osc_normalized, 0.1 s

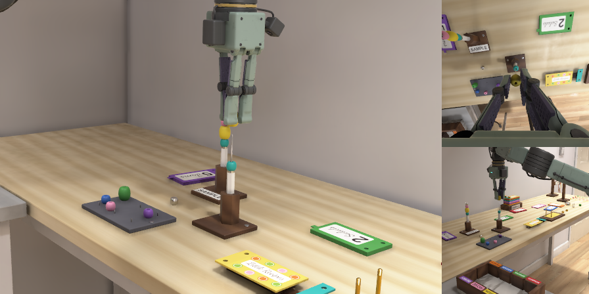R 757 -159 187, 0 0 -100, -62 -79 0, 18. Camera -115 -447 343, 92 32 -23, 34 -94 3

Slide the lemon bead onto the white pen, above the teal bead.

[0.000, 0.000, -0.020, 0.000, 0.000, 0.000, 0.75]
